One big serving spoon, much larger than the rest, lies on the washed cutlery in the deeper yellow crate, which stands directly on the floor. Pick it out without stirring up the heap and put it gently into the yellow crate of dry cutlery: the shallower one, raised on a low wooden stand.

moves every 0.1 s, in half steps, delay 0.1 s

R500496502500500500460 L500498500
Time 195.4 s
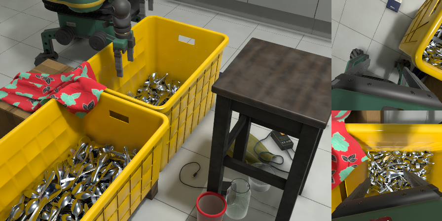C540 R459736597500600500529500596110e429611643 L477736718500600500471500404110e471602760

R510506510500492500460 L500482502
R523522523500478500460 L500460502
R535534535500468500460 L504438508
R543540539500464500462 L508426516
R545542541498462500500 L517426534
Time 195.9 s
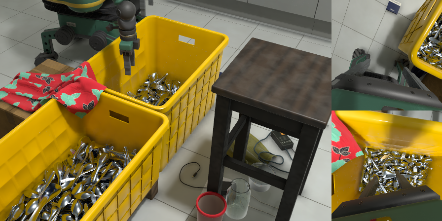C540 R465743603500600501509499600044e433615642 L478725720500600500471500404110e466596768

R545542539498460500500 L529434555
R545542541500460498500 L540452573
R545542541500462498500 L546474585
R545542541500462500500 L546490585
R545542539498462500500 L542496579
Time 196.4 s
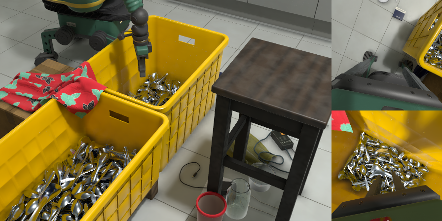C540 R477755614499600500474500597035e442622641 L487715738500600499471499404110e457590782

R545542539498462498500 L536498567
R545542541500462498500 L531498555
R545542541500462500500 L519498537
R543542539500462500500
R543542539500460498500 L500496504
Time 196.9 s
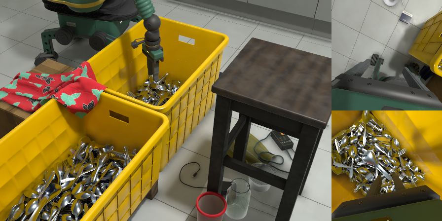C540 R489767624499600500442499582035e452632642 L494715749500600500471500404110e456589786

R545542541500460498500
R543538539498464498500
R537534535498468500500
R525522523498478500500
R512508510
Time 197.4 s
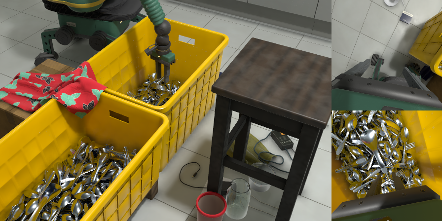C540 R499777634499600500421500561035e460642645 L494715749500600500471500404110e456589786

R502498502500498498500
hold
hold
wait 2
R500494500
L500496502
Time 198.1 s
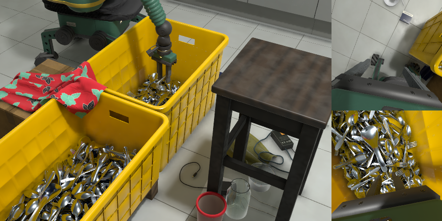C540 R499777634500600500420500560035e460642645 L494715749500600500471500404110e456589786

hold
hold
hold
B498496503
B495485509
B490471517
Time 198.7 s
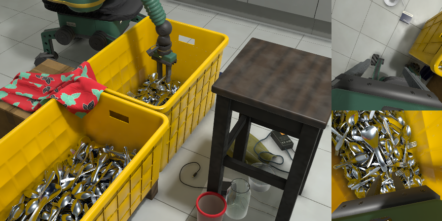C540 R499777633500600500420500560035e460642644 L493715749500600500472500404110e454589784

B485458525
R498500498 B482449530
B481445532
B482447532
B484453529
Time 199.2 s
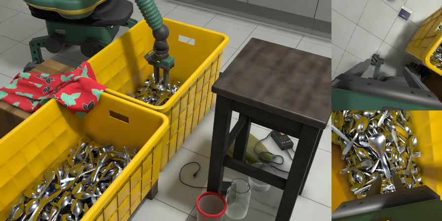C540 R495777621500600500414500551035e455642627 L477715736500600500482500402110e434589766

B487462523
B491475515
B496489507
hold
hold
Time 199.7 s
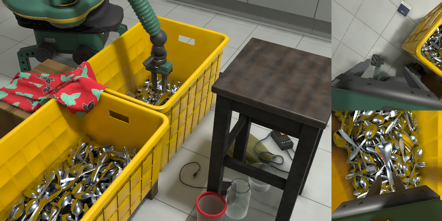C540 R494777615500600500411500546035e454641620 L469715728500600500488500401110e425589757

hold
hold
R494518498 B500500500
R490538496
R488552494500502500500
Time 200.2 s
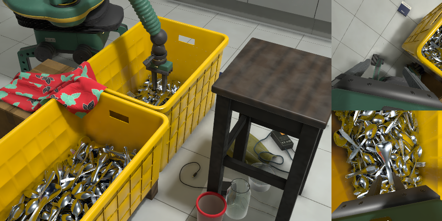C540 R493780615500600500411500546035e454645619 L469715728500600500488500401110e426589758

R488556494
R488554494500502500500
R490550496
R494540498
R498532500
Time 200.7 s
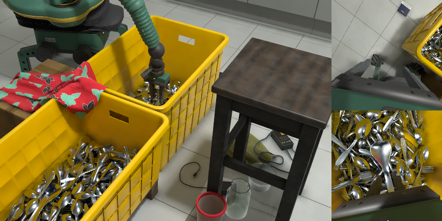C540 R490794613500600501412499547035e456657618 L469715728500600500488500401110e425589758

R500522500
R500514500
hold
hold
R500498500500500500465
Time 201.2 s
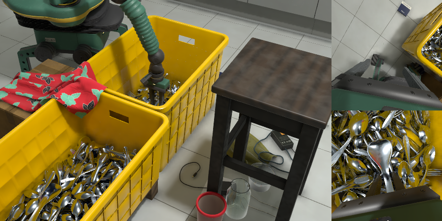C540 R490799613500600500412500547035e456661618 L469715728500600500488500401110e426589758

hold
hold
hold
hold
hold
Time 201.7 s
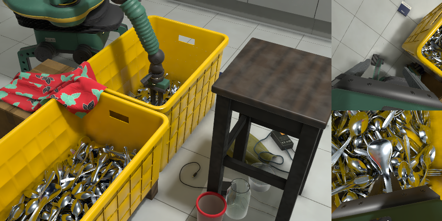C540 R491800613500600500412499547024e456661618 L469715728500600500488500401110e426589758

R500494502
R500486502
R500476500
R500462500
R500446500
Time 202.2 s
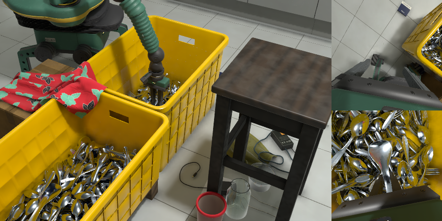C540 R491796613500600500412500547024e456657618 L469715728500600500488500401110e426589758

R500432500
R500424500
R498426500
R498436500
R500460500
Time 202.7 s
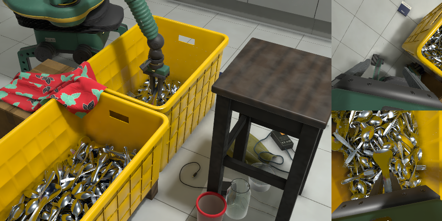C540 R490778613500600500412500547023e453642618 L469715728500600500488500401110e426589758

hold
hold
hold
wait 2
R498470496
R496442494
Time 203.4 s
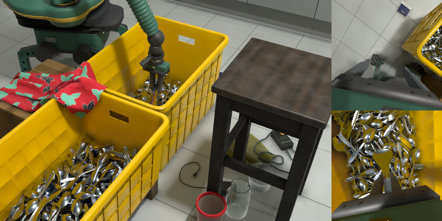C540 R490777613500600501412499547023e452639618 L469715728500600500488500401110e425589758

R494416492
R492406490
R492394490500500500500
R490388488
R490384488498498502500
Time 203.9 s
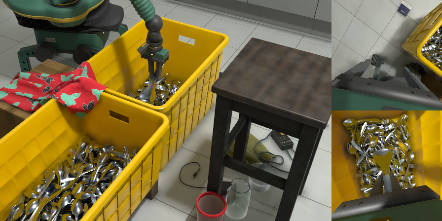C540 R489754611501600500412501547023e441621619 L469715728500600500488500401110e426589758

R490386486496494502500
R488386484494492502500
R487388480494492502500
R483390472496494502500
R477394463496494502500
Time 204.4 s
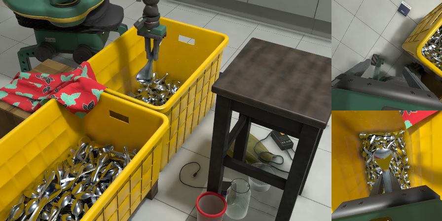C540 R486725606500600496409502542023e427604624 L469715728500600500488500401110e426589758

R469400451496492502500
R464410441494492502500
R458424427494492500500
R452436419494494500500
R448452413494494502500
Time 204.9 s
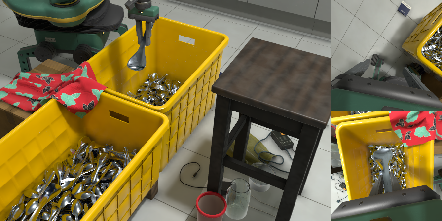C540 R477702590500600491407503536023e415597627 L469715728500600500488500401110e426589758

R446466409494494502500
R444478405494492500500
R441486402494492500500
R441492402494494500500
R443496402492494500500
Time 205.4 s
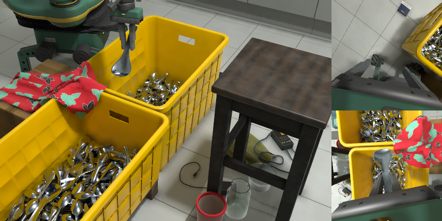C540 R463696566500599487405504530023e408598621 L469715728500600500488500401110e426589758

R443496402492492500500
R442496404492492500500e475524457
R442496404494494500500
R443494402494494500500
R443494402492494500500
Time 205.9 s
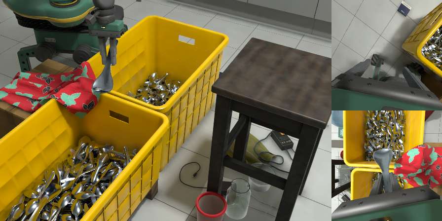C540 R449696540501599483403506524023e403605610 L469715728500600500488500401110e426589758

R442496404492492500500
R442504404492492498500
R444516407492494498500
R452538415492494500500
R460560429492494500500
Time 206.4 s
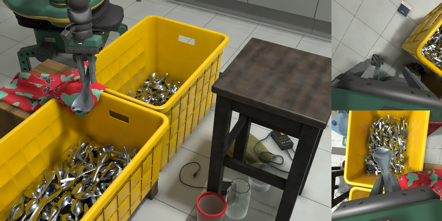C540 R434699515503597478402507517023e398618598 L469715728500600500488500401110e426589758

R473584449492494500500
R483598470494494498500
R492606484
R498608494
R500608498
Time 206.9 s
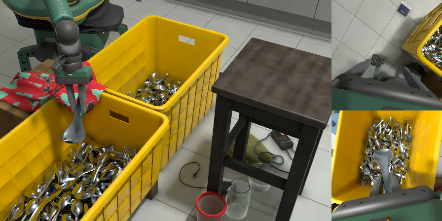C540 R428724504505597475401509512023e397632589 L469715728500600500488500401110e426589758

R500608498498500500500
R500606498
R500602498
R500588498
R500572498
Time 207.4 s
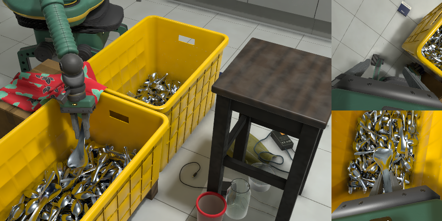C540 R428752503505597475401508512023e400649584 L469715728500600500488500401110e426589758

R500552498
R500538500
R500518502
hold
R500494500
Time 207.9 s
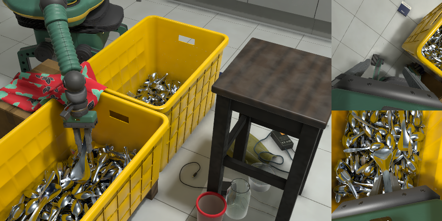C540 R428764503505597474401508512023e401657583 L469715728500600500488500401110e426589758

hold
hold
R500498502
R500502502
R500506500
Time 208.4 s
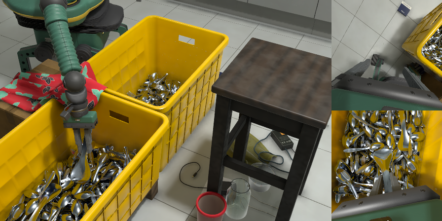C540 R428764503505597474401508512023e401657583 L469715728500600500488500401110e426589758

R500508500
R500508502
R500508500
R500506500
R500506500
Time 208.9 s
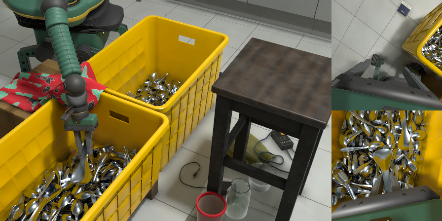C540 R428767503505597475401508512023e401660583 L469715728500600500488500401110e426589758

R498508502
R500508502
R500508502
R500506502
R500508504
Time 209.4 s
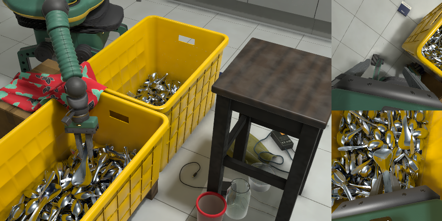C540 R428770503505596474401509512023e402663583 L469715728500600500488500401110e426589758

R500508504
R500508504
R498508504
R500508502
R500508502
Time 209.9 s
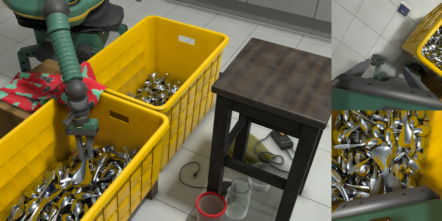C540 R428773504505597474401508512023e402665583 L469715728500600500488500401110e426589758

R500508502
R500506502
R500506504
R500508504
R500508504
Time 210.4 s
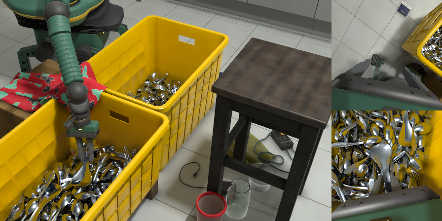C540 R428777504505596474401508512023e402667583 L469715728500600500488500401110e426589758

R500508502
R500508502
R500508502
R500506502
R500506500
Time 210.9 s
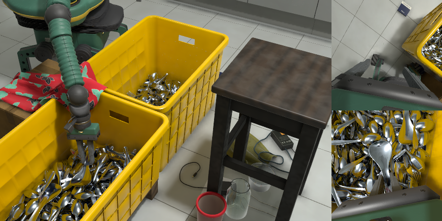C540 R428780505505596474401509512023e403670583 L469715728500600500488500401110e426589758

R500508502
R500510502
R500508500
R500508500
R500496502
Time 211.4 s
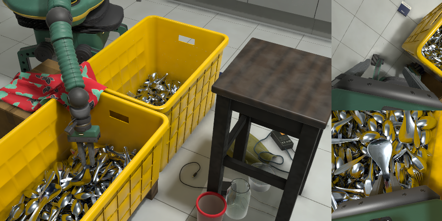C540 R428782504505596474401509512023e403673584 L469715728500600500488500401110e426589758

hold
hold
hold
hold
hold
R500494500500500500515
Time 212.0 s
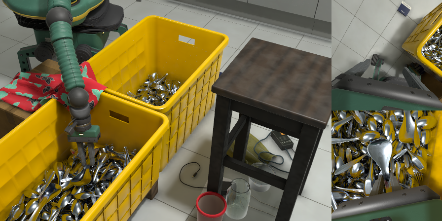C540 R428782505505597474401508512023e403673584 L469715728500600500488500401110e426589758

hold
hold
hold
R498494502
R498486502
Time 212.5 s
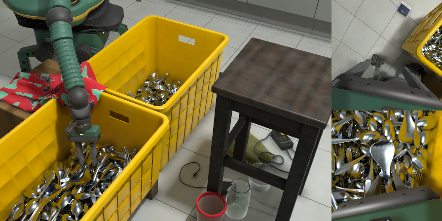C540 R428782505505597474401508512038e403673584 L469715728500600500488500401110e426589758

R498472502
R500452500
R500434500
R500416502
R498402502
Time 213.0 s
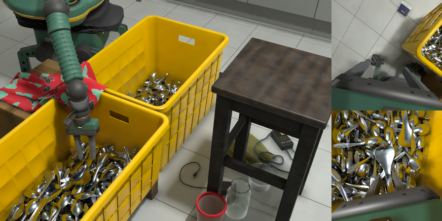C540 R428769505505596474401509512038e401659583 L469715728500600500488500401110e426589758

R498394502
R500394502
R502394502
R500394502
R498394502
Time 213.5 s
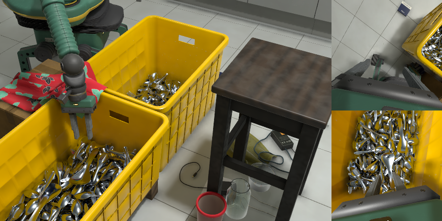C540 R428742505505596474401509512038e399639587 L469715728500600500488500401110e426589758

R500396502
R500398500
R500404500
R498418502500500500500
R500436502
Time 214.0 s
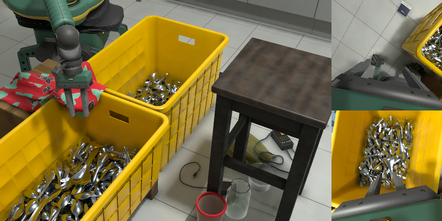C540 R428718505505596474401509512038e397627592 L469715728500600500488500401110e426589758

R500462502
hold
hold
hold
hold
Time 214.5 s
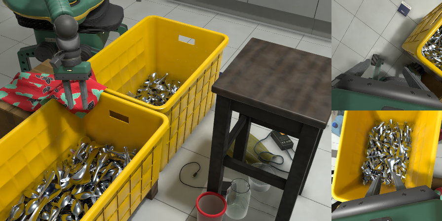C540 R429714505505596474401508512038e397625592 L469715728500600500488500401110e426589758

hold
hold
hold
hold
hold
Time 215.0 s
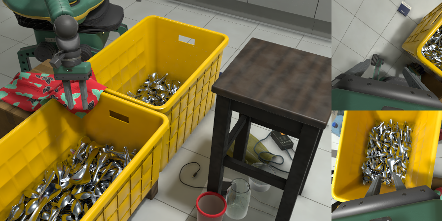C540 R429714505505596474401508512038e397625592 L469715728500600500488500401110e426589758

done
